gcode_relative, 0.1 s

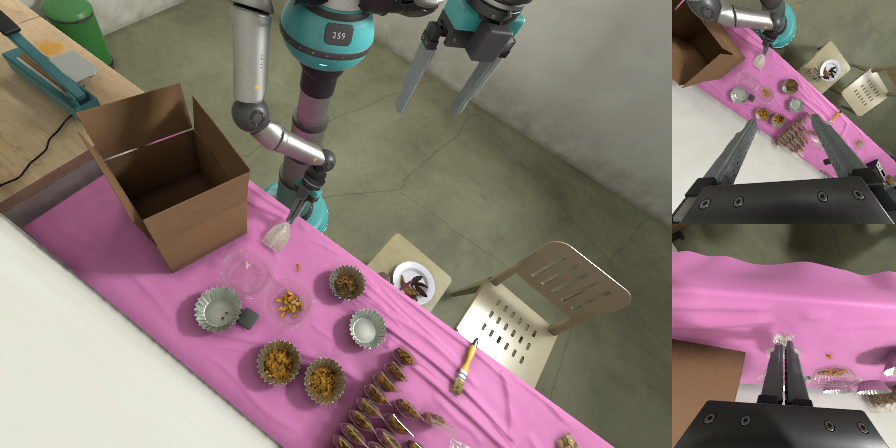R 277 -79 44, 41 -40 -82, 72 70 1, 3. L 462 29 712, 0 0 -100, 0 100 0, 80. Camera 799 -243 1013, -44 28 -86, 18 96 22

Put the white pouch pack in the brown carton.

T1 G91 G1 X-0.2 Y-0.2 Z7.1 A0.0 B0.0 C0.0 S3.3
